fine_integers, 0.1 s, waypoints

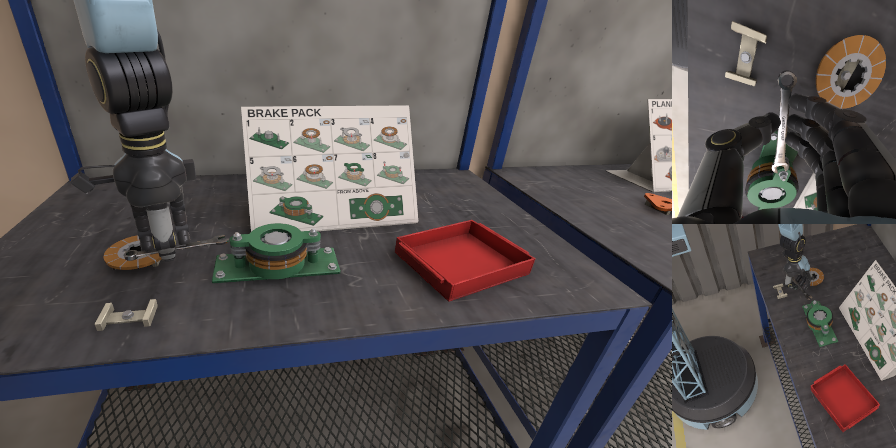R 597 -141 93, 8 2 -100, 98 20 8, 7, tips 0 -17 176, 30 14 178, 0 14 179, -30 13 178. Base. Camera -1 -283 447, 84 -24 -49, -25 -97 4
59691,-14124,9255,19525,23980,1064,693,0,-1670,17572,3034,1436,17779,0,1353,17857,-3034,1293,17823,0,0,0

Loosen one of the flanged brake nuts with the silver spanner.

59868,-14610,9131,19616,23872,971,0,0,801,16334,3034,197,17252,0,-108,17256,-3034,-107,17229,6,0,0
